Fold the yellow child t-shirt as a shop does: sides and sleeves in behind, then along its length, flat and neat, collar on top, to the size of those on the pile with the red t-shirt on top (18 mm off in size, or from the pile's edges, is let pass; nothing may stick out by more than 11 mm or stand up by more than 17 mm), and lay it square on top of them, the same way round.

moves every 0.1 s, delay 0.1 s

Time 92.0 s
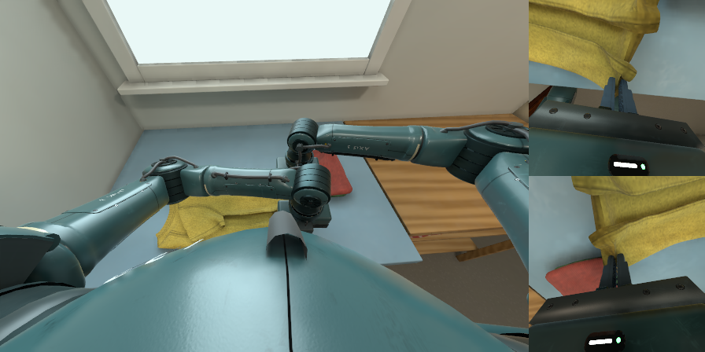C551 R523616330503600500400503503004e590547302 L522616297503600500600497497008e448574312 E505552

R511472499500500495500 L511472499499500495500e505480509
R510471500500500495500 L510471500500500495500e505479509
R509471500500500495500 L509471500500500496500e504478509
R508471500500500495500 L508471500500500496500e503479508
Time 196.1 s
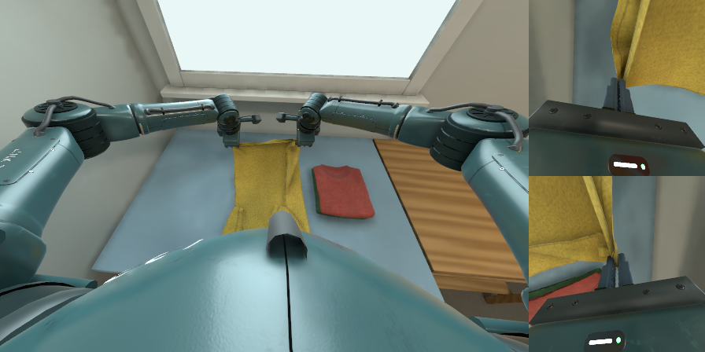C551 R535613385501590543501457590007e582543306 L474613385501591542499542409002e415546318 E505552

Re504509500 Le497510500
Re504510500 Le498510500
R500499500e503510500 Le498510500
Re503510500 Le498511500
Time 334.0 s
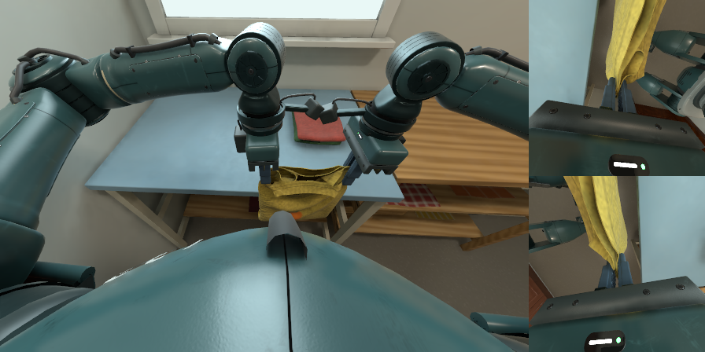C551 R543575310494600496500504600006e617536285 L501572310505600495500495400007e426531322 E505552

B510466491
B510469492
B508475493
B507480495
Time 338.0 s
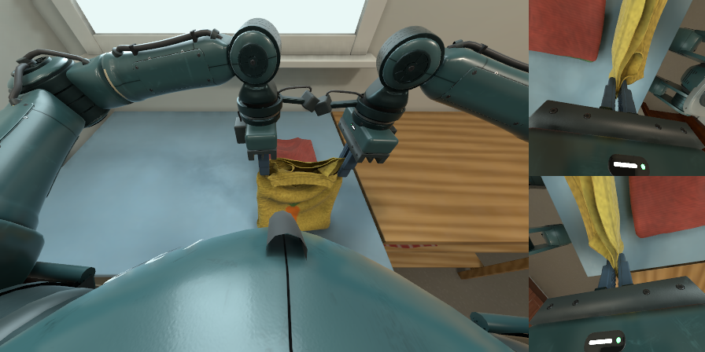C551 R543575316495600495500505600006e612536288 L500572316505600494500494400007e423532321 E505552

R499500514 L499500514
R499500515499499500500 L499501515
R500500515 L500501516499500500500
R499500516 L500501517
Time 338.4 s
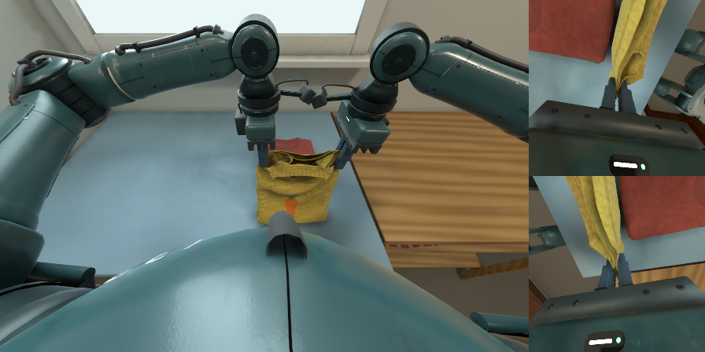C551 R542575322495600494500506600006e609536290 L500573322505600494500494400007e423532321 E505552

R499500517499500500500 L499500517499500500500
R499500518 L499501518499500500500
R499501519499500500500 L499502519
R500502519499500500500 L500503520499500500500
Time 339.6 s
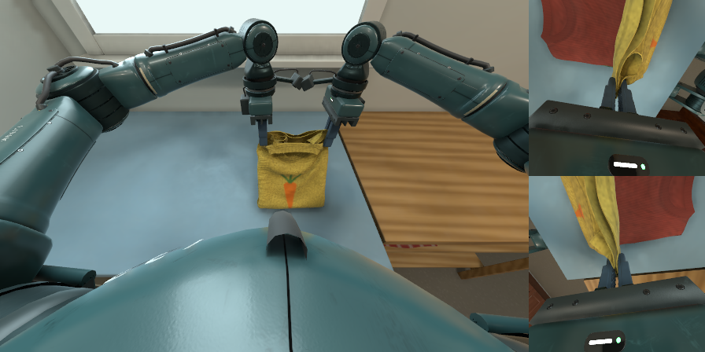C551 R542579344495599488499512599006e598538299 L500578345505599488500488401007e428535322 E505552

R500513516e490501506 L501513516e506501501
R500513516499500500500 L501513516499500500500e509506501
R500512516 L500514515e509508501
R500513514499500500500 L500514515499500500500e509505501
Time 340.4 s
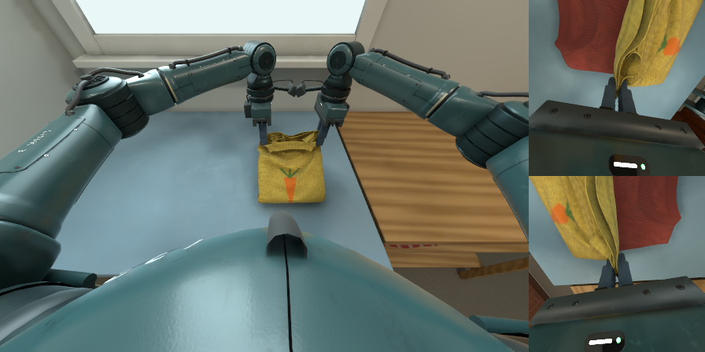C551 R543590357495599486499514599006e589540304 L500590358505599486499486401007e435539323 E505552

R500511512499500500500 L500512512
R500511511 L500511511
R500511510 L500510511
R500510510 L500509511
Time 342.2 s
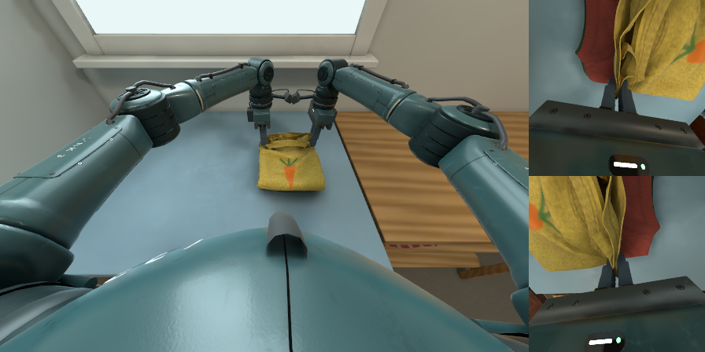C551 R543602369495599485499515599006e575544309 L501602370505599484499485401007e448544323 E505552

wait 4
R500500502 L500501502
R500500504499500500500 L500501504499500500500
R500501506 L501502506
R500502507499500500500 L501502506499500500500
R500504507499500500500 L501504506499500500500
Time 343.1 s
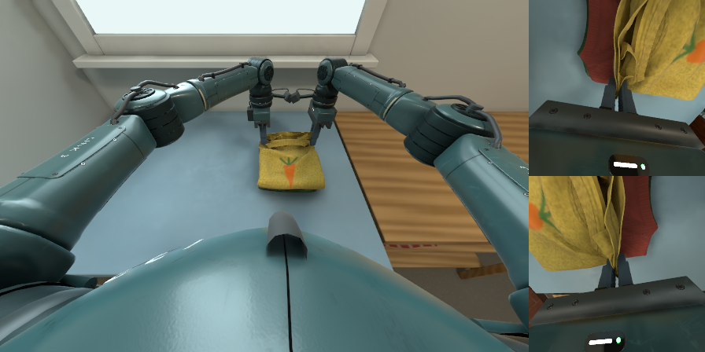C551 R543602370495599484499516599006e572544309 L501602372505598483499483401007e450543322 E505552

R500504507 L501504506499500500500
R500506506499500499500 L501506505499500500500
R500506505499500499500 L501506504499500500500
R500506503 L500507504
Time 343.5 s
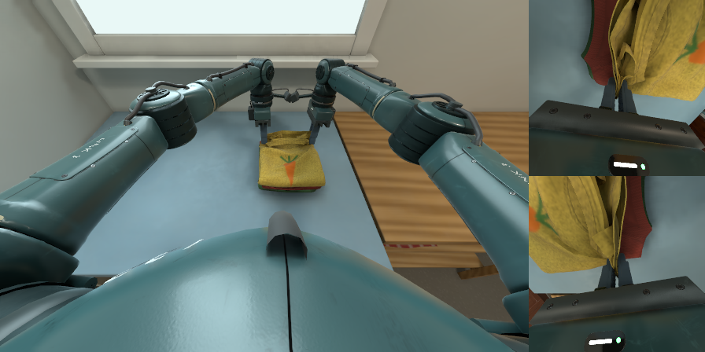C551 R543603373495598482499517598007e565544311 L501603374505598482499482402008e457543321 E505552

R501506503499500500500 L500507503500500500500
R501506502
L500505502
hold
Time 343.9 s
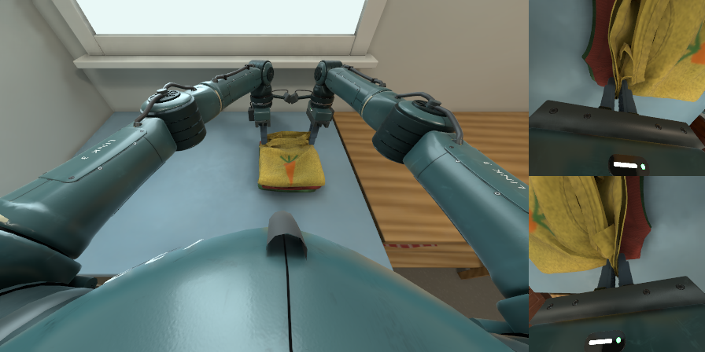C551 R543604374495598480499520598007e558543311 L501604375506598480499480402009e461544321 E505552

hold
hold
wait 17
R500504502501500500500
R500503502503500500500 L500503502502500501500
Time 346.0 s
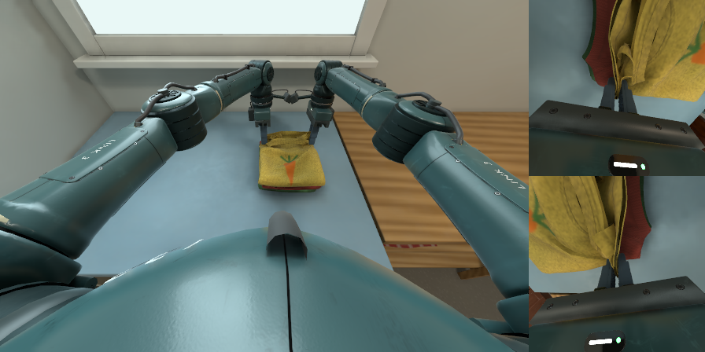C551 R543604374495598480499520598007e559543311 L501604375506598480499480402009e461543321 E505552

R500501502504500500500 L500501502504500501500
R500500502505500500500 L500500502505499501500
R499500502505500500505 L500501502505499500500
R500501502505501501500 L500501502505500500504
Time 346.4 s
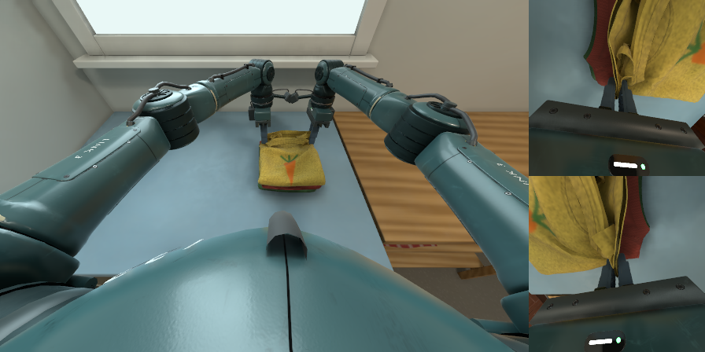C551 R543604374495599484499516599007e565544311 L501604375505598483499483401008e456544322 E505552

R500501502504501501500 L500501502504500500506
R500501502504500500500 L500502503504499500500
R500500502504500500508 L500501503504499500506
R500500502504500500500 L499500502504500500500
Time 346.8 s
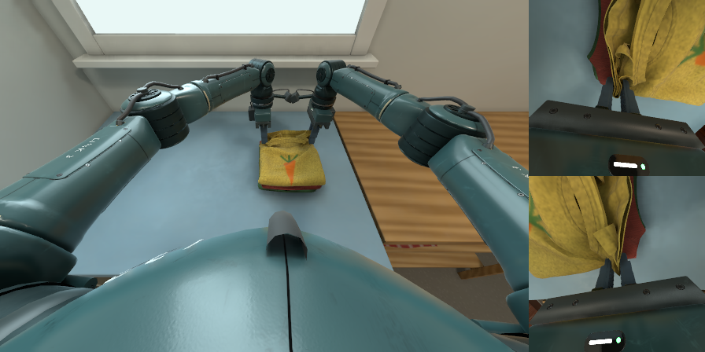C551 R543604375495599491499509600012e571545309 L501603375505599490500490401014e452544322 E505552

R500500503504500500505 L500500502504500500505
R499500504504500500500 L500500504505500500500
R500499505505501501505 L500500505506500500506
R500499506506501501500 L500500506506500500500
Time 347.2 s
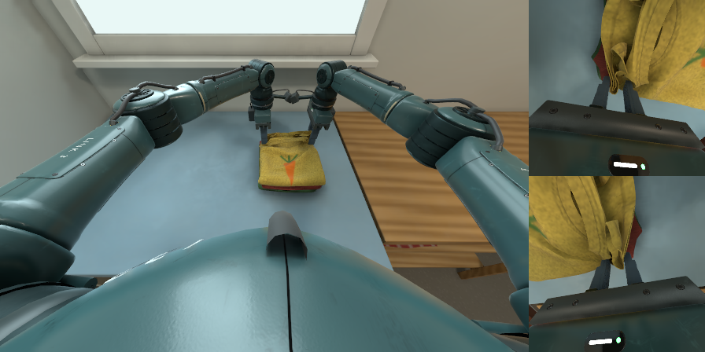C551 R543604376495600497499503600025e574545309 L501603377505600496500496400025e449544322 E505552

R500499506506500500504 L500499506506499500504
R499500507506500500500e507497498 L500499507506500500500e495495501
R501500507506501500500 L500499507506500500500
R501499506506501500500 L500500506505500500500
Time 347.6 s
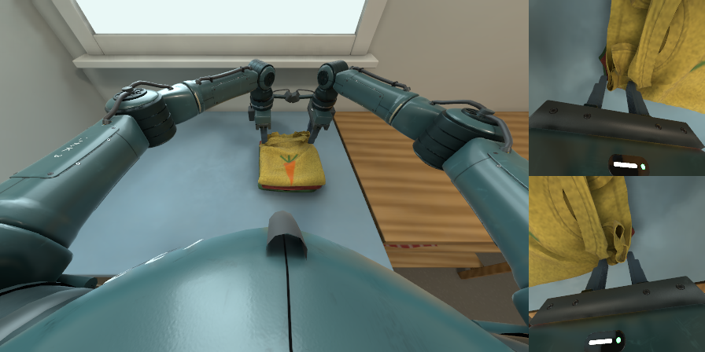C551 R543603378495600505500495600034e577545308 L501603379505600505500505400035e446543323 E505552

R500498506505500500503 L500500505505499500500
R500499506504500500500 L500500506505499500500
R500499506504500500500 L500499506505500501504
R500499506505500500500 L500499506504500500500
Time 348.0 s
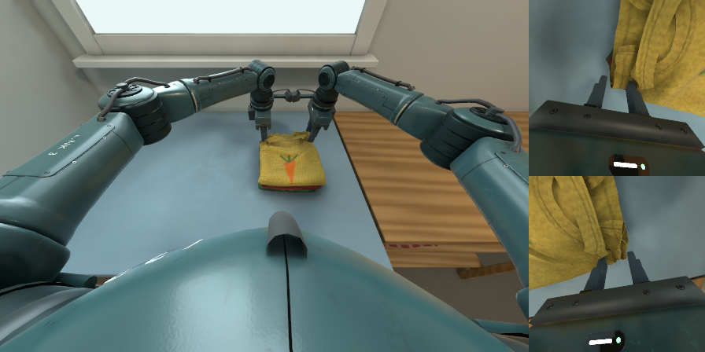C551 R543603381495599512500488599037e579544307 L501603382505599512501512401035e444542323 E505552

R500499506505500500503 L500499506504500500500
R500499505504501500500 L499499506504500500500
R499499505504501501500 L500499505504500500500
L500499504503500500500
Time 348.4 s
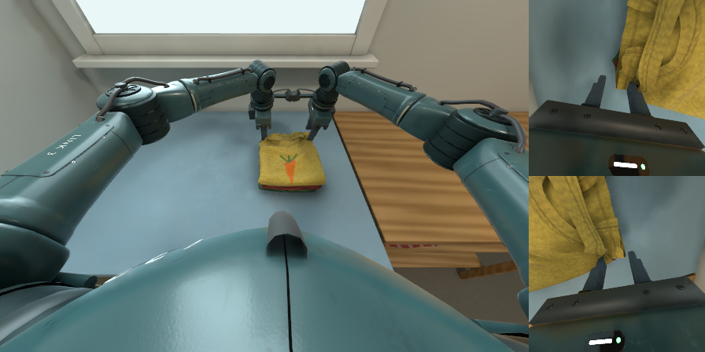C551 R543602383495598519501481598040e580544307 L501602384505598518501518402039e443542323 E505552

R500500502501500500500
hold
R500500500
hold
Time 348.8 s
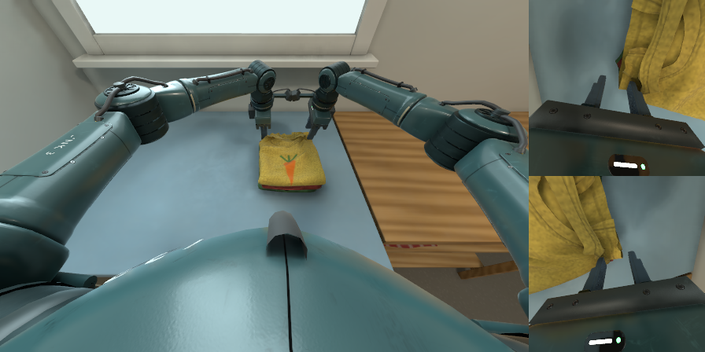C551 R543602384495598521501479598040e581544307 L501602385505598521501521402039e443542323 E505552

hold
L500500499
R501501499 L500501499
hold
hold
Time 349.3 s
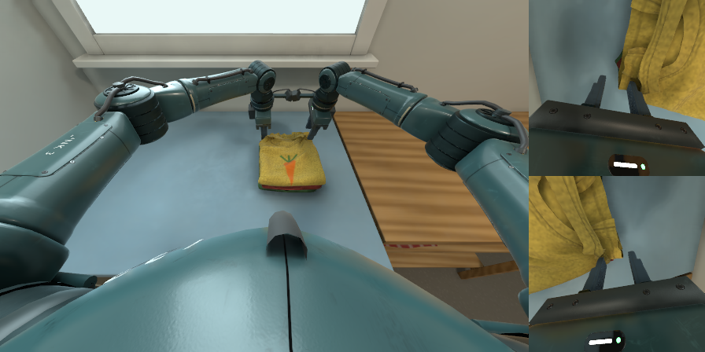C551 R543602384495598521501479598040e581544306 L501602385505598521501521402039e443542323 E505552

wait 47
R500498501 L500498500
R500495502500501500500 L500496501500500499500
R500493502500502500500 L501494502
R500493502500503500500 L501493502500500499500
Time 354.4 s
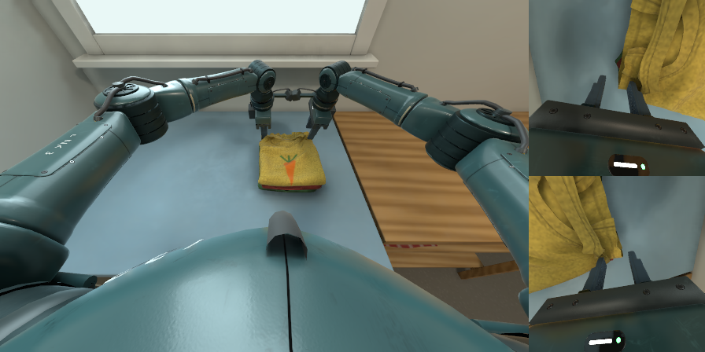C551 R543602384495598521501479598040e581544306 L501602385505598521501521402039e443542323 E505552

R501492502499503500500 L501492502500500498500
R501491502499503500500 L500492502499500498500
R500491501499503500500 L500492502499500498500
R500492501499504500500 L501491501499500498500
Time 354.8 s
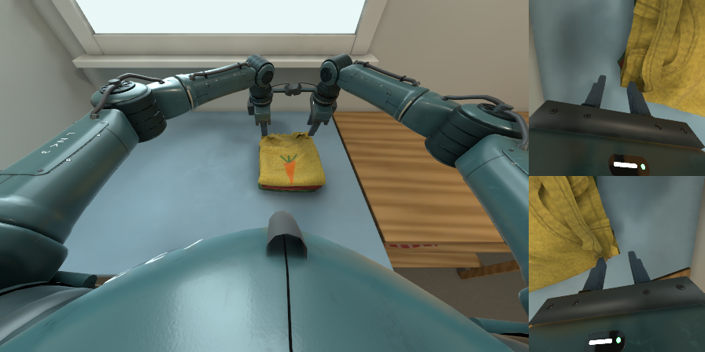C551 R544598385496598520505480598040e580543307 L501599386507598520501520402039e442541323 E505552

R500491501499504500500 L501490500500500498500
R500491500499505500503 L500490500500501497500
R499492499499507500500 L500490499499501496500
R499493498498510500504 L499490499498501495500
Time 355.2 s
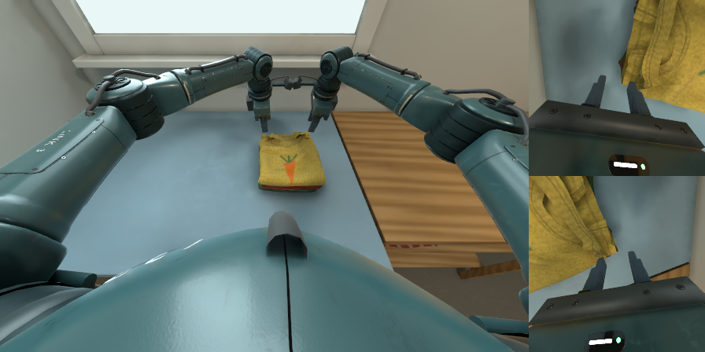C551 R543594385497598519512481597042e579541308 L502594386511598519502519402039e441539323 E505552

R498494496497514500500 L498490497498501494500
R497494494496516500505 L497490494498501493500
R495493491496517500500 L495490491498501492500
R494493488496518500505 L493490489498501491500
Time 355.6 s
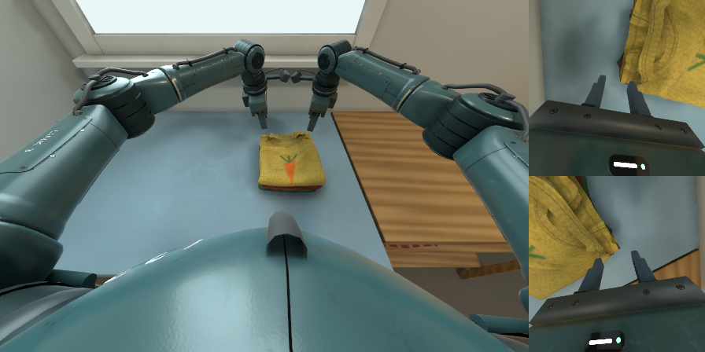C551 R543592384500599516529485594051e577539308 L501590385519597516502516401039e436539323 E505552

R493494486496518500500e500494500 L491490487497501491500
R492495485496518500504 L491490486497501491500
R492496484496519500500 L490491485497502492500e473501493
R491496483496519501505 L490491485498502492500
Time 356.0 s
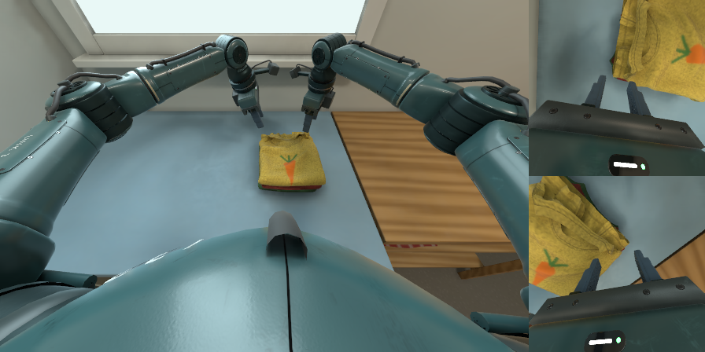C551 R540589378504599510553489584060e576537309 L498586380531594513502513401039e425540321 E505552

R491497484496519501500 L491492486497501491500
R491499485496518500504 L492493487497501491500
R490500486496518500500 L493493488497501492500
R490500486496517500504 L493493489498501493500
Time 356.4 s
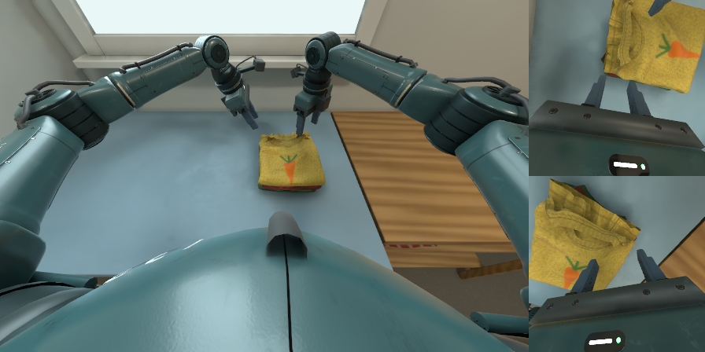C551 R536588373505600505572493569069e576537309 L494583375541591509502509400039e415542318 E505552

R490501487496517501500 L494494490498501493500
R490501488496516501504 L494495491498501494500
R490501488496516500500 L495495491498501494500
R490501488496515500504 L495495491498501494500
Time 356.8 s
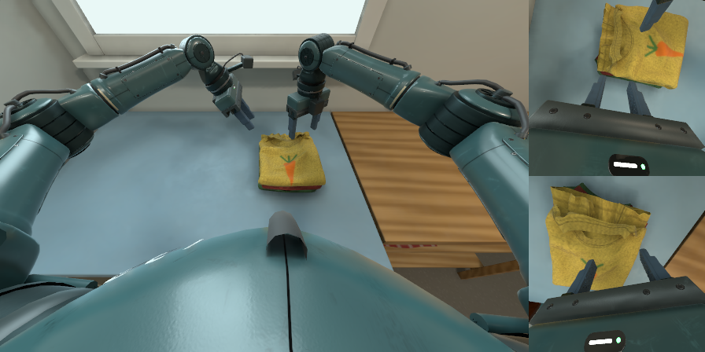C551 R532588367504600498588497548077e575538309 L491580370551586505501506400039e409544315 E505552

R490501489497514500500 L495495491498501494500
R491502490497514500503 L495495492499501495500
R491502490497513500500 L495497492499501495500
R491502491497512500500 L496497493498501495500
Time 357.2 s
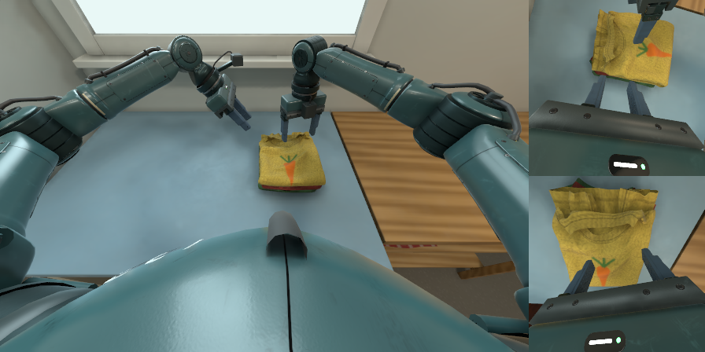C551 R528588362504600493595498531084e574540309 L489578367558582503500503400039e404546312 E505552

R492502491497511500500e500500499 L496497494498501496500
R492502492498510501504 L497498494499501496500
R493502493498509501500 L497499494499501496500
R493502494498508500500 L498498495499500497500
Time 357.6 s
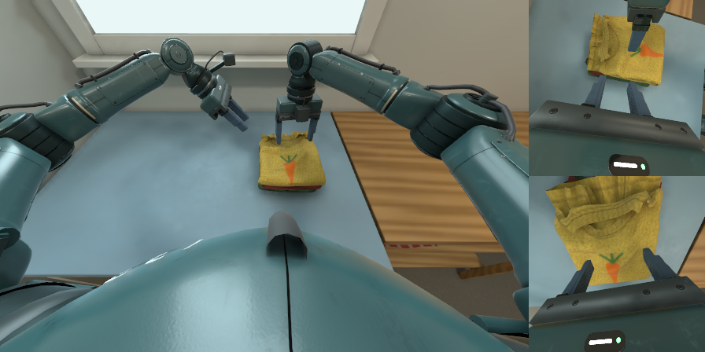C551 R524589358502599489599499512088e573540309 L487576363563577500499501400039e400548310 E505552

R494502495498507500500 L498498496499500497500
R496502496499506500500 L498499497
R498501497
hold
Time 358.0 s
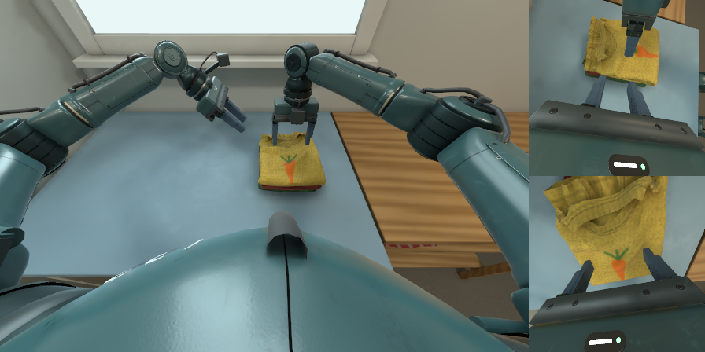C551 R521590356500599486600500501088e572541309 L486576362567575499499500400039e398549308 E505552

R500500500
hold
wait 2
R500502500500500500503
R500505500501500500506
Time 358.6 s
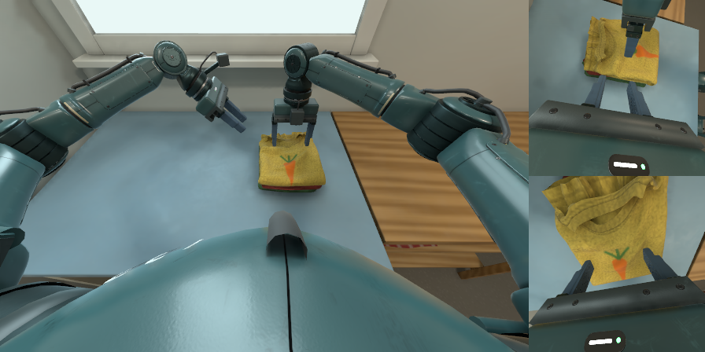C551 R521590356500599487600500501088e572541309 L486576362567575499499500400039e398549308 E505552

R500508501
R499509501502501500503
R499509501502501500500
R499510501503500500503
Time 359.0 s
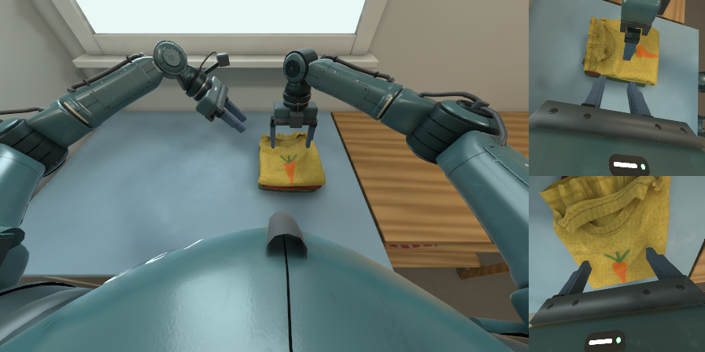C551 R521593356500599488600500500097e573543309 L486576362567575499499500400039e398549308 E505552

R499510502503500501500
R499511502504500501500
R499512506505500500500
R499512510506500500500
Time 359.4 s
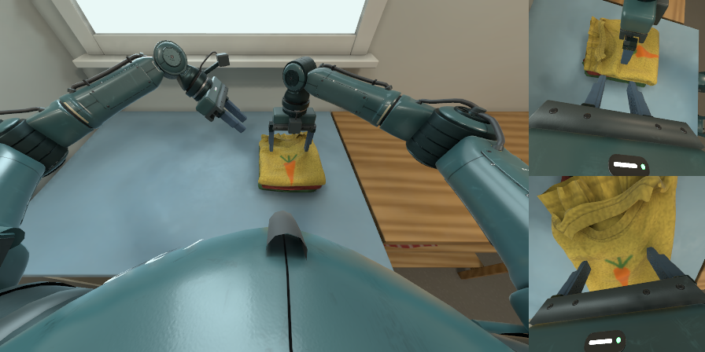C551 R521597357500600492600500500100e574545308 L486576362567575499499500400039e398549308 E505552

R499508513506500500500
R500504514506500500500
R500502515506500500500
R500501516505500500500
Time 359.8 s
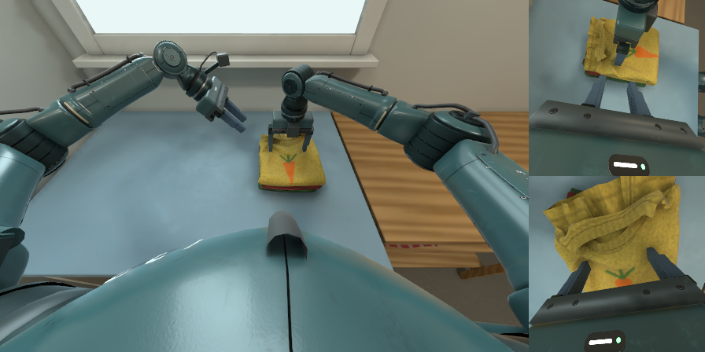C551 R521601362500600501600500500100e573546308 L486576362567575499499500400039e398549308 E505552

R500501517505500500500
R500500516505500500500
R500500515505500500500
R500500514504500500500
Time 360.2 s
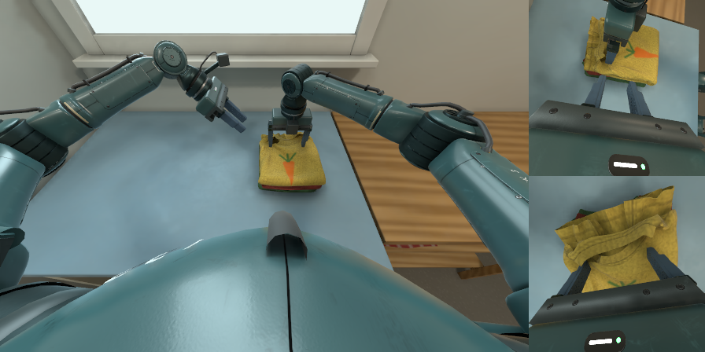C551 R521601368500600508600500500100e571546309 L486576362567575499499500400039e398549308 E505552

R500501513504500500500
R500501512503500500500e495497501
R500501510503500501500e497495502
R500500509503501501500e498498501
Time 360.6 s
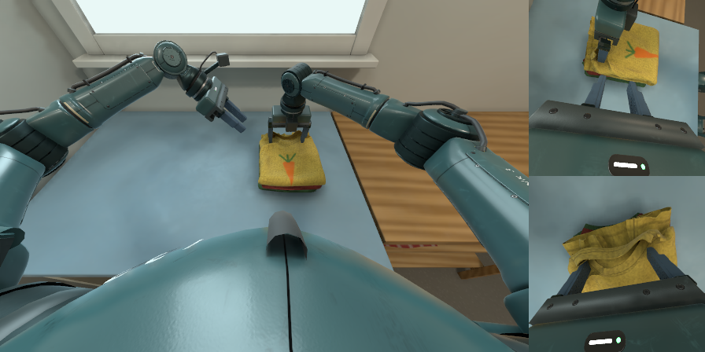C551 R521602373500599513600500500100e569546309 L486576362567575499499500400039e398549308 E505552

R500501508
R500501506502500500500
hold
R500500501
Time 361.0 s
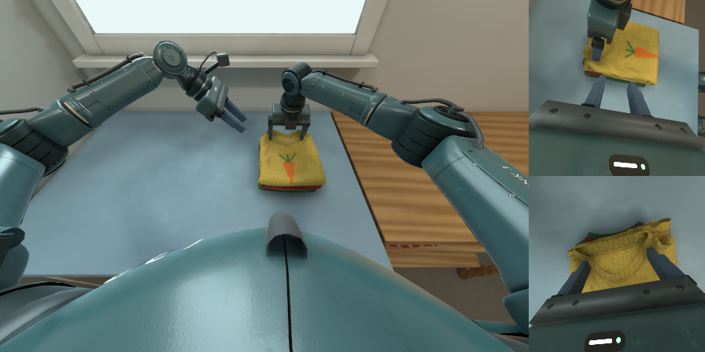C551 R521602377500599516600500500100e568545310 L486576362567575499499500400039e398549308 E505552

hold
hold
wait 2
R500501502501500500500
R500502505502500500500
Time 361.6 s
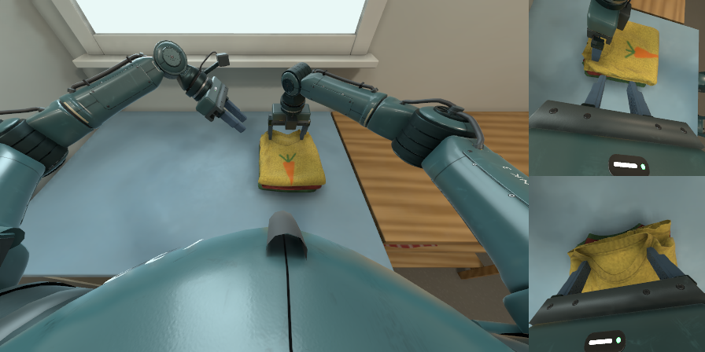C551 R521602377500599517600500500100e568545310 L486576362567575499499500400039e398549308 E505552

R500502508503500500500
R500502510504500500500
R500502511505500500500
R500503513506500500500
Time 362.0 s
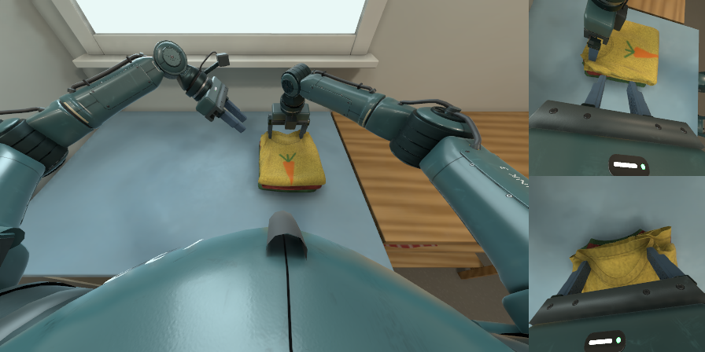C551 R521602380500598520600500500100e567546310 L486576362567575499499500400039e398549308 E505552

R500503514506500500500
R500503515506500500500
R500502517506500500500
R500501519506500500500
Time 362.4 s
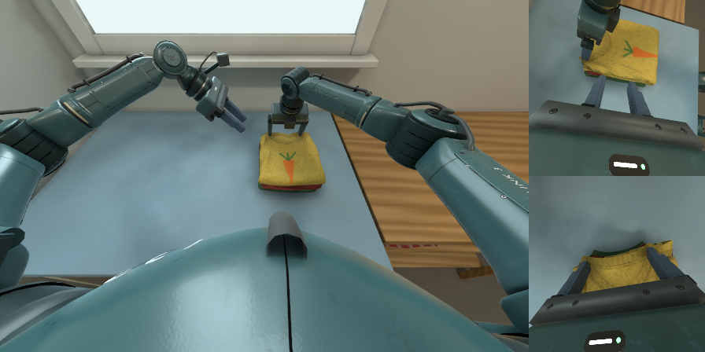C551 R521604386500596529600500500100e565546310 L486576362567575499499500400039e398549308 E505552

R500499518506500500500
R500496515505500500500
R499489510503500500500
R500483506
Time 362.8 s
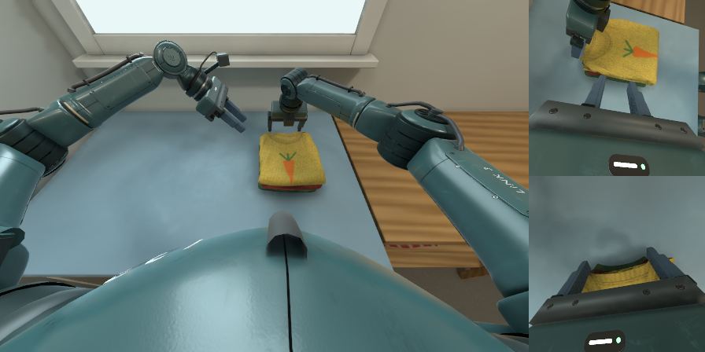C551 R521603393500593536600500500100e562547310 L486576362566575499499500400039e398549308 E505552

R500482502499500500500
R500484499496500500500
R500485496495500500500
R500485494496500500500
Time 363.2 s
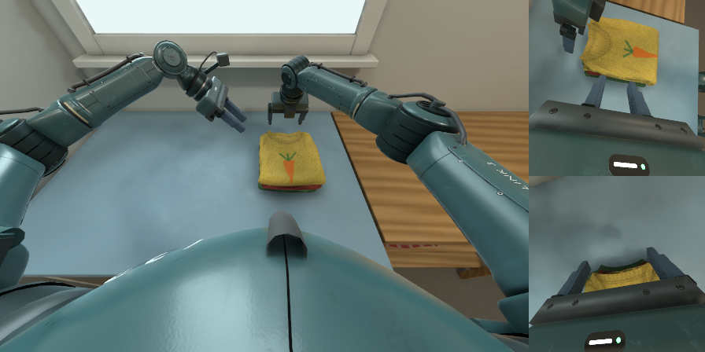C551 R521596394500594535600500500100e560543311 L486576362566575499499500400039e398549308 E505552

R501487493496500500500
R501487493496500500500
R501489492497500500500
R501490491497500500500e507491500
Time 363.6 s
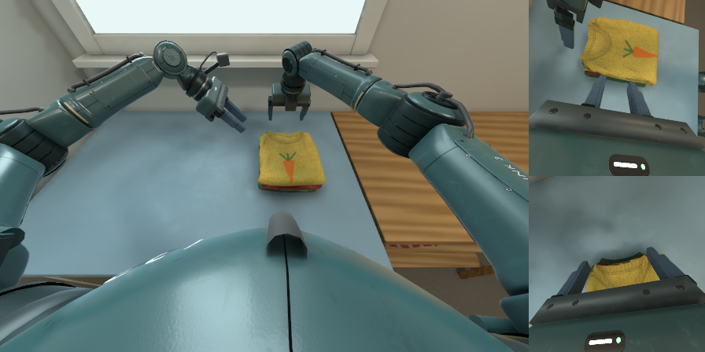C551 R521591392500596529600500500100e560540311 L486576362567575499499500400039e398549308 E505552

R501491490497500500500
R500491491
R500494491498500500500
R501495493498500500500
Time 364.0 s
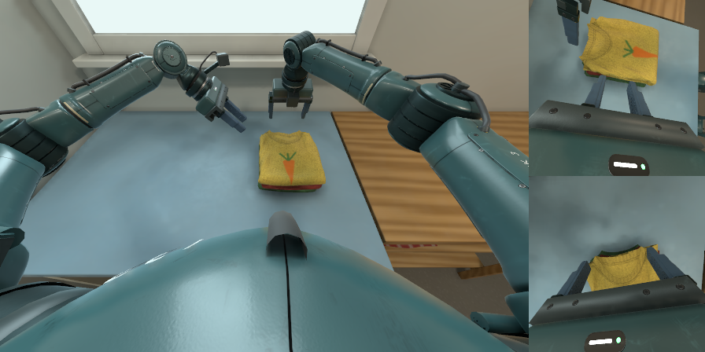C551 R521587388500597526600500500100e563537311 L486576362567575499499500400039e398549308 E505552

R500497496
hold
R500500500
hold
R500500499500500500495
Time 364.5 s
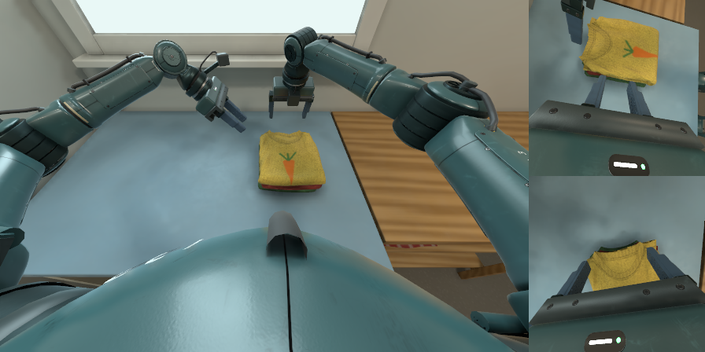C551 R521585386500597524600500500100e564536311 L486576362567575499499500400039e398548308 E505552

R502500497 L501501499500500501500
R505500494499500500493 L503502499500500503496
R507500491 L505503499500500505500
R508500490498500500493 L505504499501500506493e505493505
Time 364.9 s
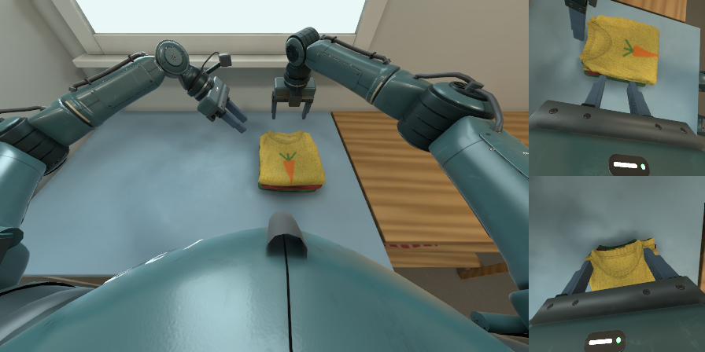C551 R523585384500597524600500500090e566537311 L487576361565576499499500400039e399548309 E505552

R509500489 L505504499501500506500e505492505
R508500489498500499492 L505504499500499506500
R509500488498500500500 L506505500500499507490
R510500488498500500490 L506506500500499508491
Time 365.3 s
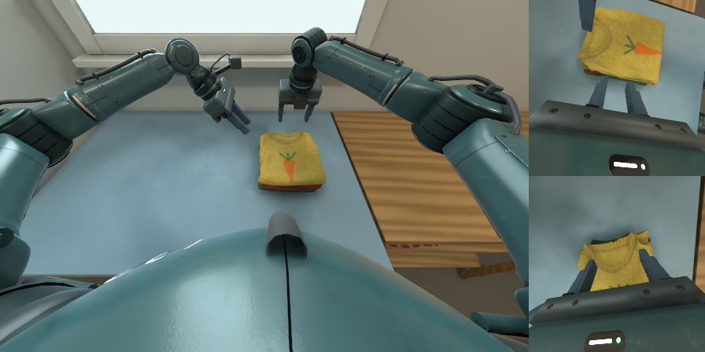C551 R525585380500598522600500500075e572537310 L489578361559581500499501400032e401545311 E505552

R510500487498500500500 L506507499500500508500
R510500487497500500489 L506507499501500508495
R510500487497500500500 L506508499501499509500
R511500487497500500487 L507508499500499510494
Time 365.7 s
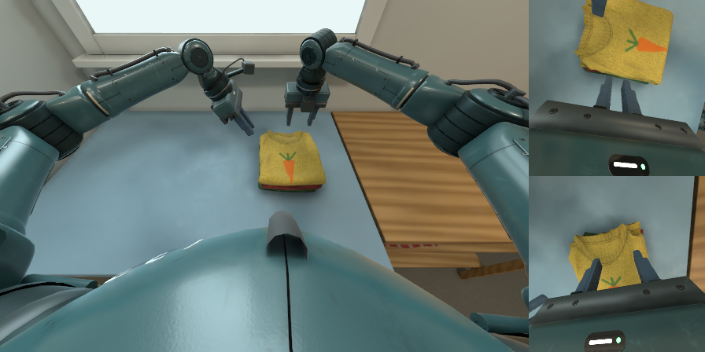C551 R530585374500598518600500500056e578538308 L491581361548588501500502400018e406544314 E505552

R511500488497500500500 L507508500500499510500
R510500488497500500487 L507510500501499511497
R510501489497500500500 L507510499501500510500
R510503489498500500490 L507511499501500509500
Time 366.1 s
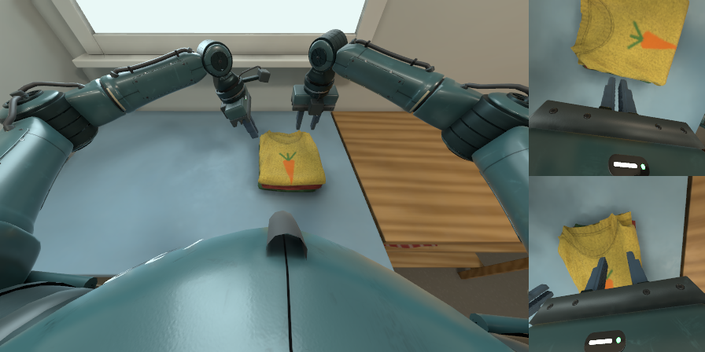C551 R534585369500599514600500500034e584538306 L494585360534594503501502400008e412542317 E505552

R511506489498500500500 L508512500501500508500
R511510490497500499490 L508513500501499507500
R511514490497500499500 L509514500501500507500
R510517491497500500492 L508515500501500507492
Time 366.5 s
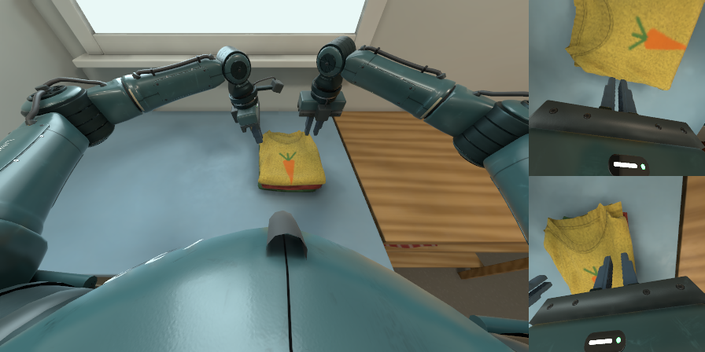C551 R538588364500599511600500500016e588540304 L498590360523597504501504400008e419541320 E505552

R508517493 L507515501502500508500
R506517495498500500500 L504515502502499508500
R503516498 L502513503502499506500
R501514502500500500493e499503500 L501512505502500504500
